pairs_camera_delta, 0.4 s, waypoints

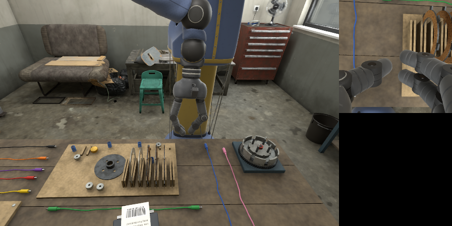R 61 55 617, -5 96 27, -100 -5 -2, 9, tips 0 -16 176, 15 15 178, -15 15 178. Base. Camera 579, 1 -82 -57

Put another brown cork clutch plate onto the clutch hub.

position x=-70 y=+13 z=-11 rotation rx=-4.3 ry=-3.8 rz=+8.1 grip=+1 thumb thumb_x=+0 thumb_y=-1 thumb_z=+0 index index_x=+0 index_y=+0 index_z=+0 middle middle_x=+0 middle_y=+0 middle_z=+0
